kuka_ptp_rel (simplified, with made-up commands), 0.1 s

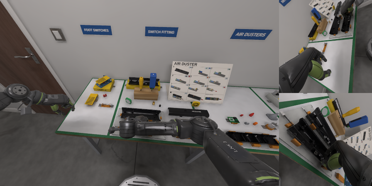R joints 57 4 -93 98 22 -110 82, 393 11 42, -5 -38 -93, 100 -2 -5, 0, tips 15 36 123, 16 58 125, 6 44 69, -10 41 62, -21 40 56. L joints 32 85 -43 91 116 -56 -57, 421 443 141, 0 0 -100, -65 76 0, 18, tips 15 -24 124, 15 -70 125, 6 -43 74, -10 -40 66, -22 -39 60. Torso joints 464. Base. Camera 104 10 636, 71 5 -70, 7 -100 0

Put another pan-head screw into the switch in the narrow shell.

R: PTP_REL {A1 -0.01, A2 0.00, A3 -0.02, A4 -0.13, A5 -0.03, A6 0.12, A7 -0.03}
R: GRIP(0.0)
L: GRIP(18.2)
